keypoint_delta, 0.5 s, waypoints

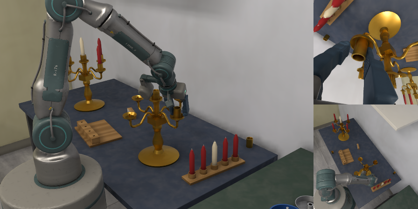R 40 581 1317, 14 87 47, -94 -3 34, 37. Base. Camera 841, -2 39 92, 100 5 0

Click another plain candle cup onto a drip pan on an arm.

R497477501504501499496501502 B500500500
